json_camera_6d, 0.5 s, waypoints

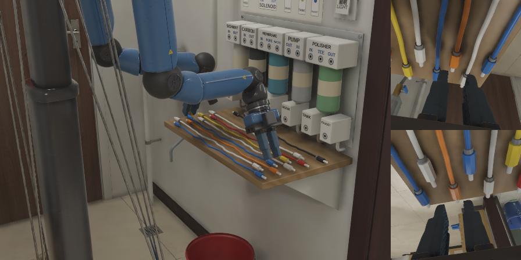R 216 68 1368, 26 96 -12, 87 -18 45, 22. L -22 -70 1763, -23 67 71, -88 18 -45, 22. Base. Camera 590, -2 -94 -34
{"right": {"position": [0.216, 0.068, 1.368], "rotation": [-0.411, 0.221, 0.884, 0.873, -0.184, 0.452], "gripper": 0.022}, "left": {"position": [-0.022, -0.070, 1.763], "rotation": [0.427, 0.719, -0.549, -0.876, 0.177, -0.449], "gripper": 0.022}, "base": [0.000, 0.000, 0.000]}

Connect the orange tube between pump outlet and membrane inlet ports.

{"right": {"position": [0.220, 0.104, 1.379], "rotation": [-0.411, 0.221, 0.884, 0.873, -0.184, 0.452], "gripper": 0.022}, "left": {"position": [-0.016, -0.037, 1.776], "rotation": [0.433, 0.723, -0.539, -0.872, 0.182, -0.455], "gripper": 0.022}, "base": [0.000, 0.000, 0.000]}
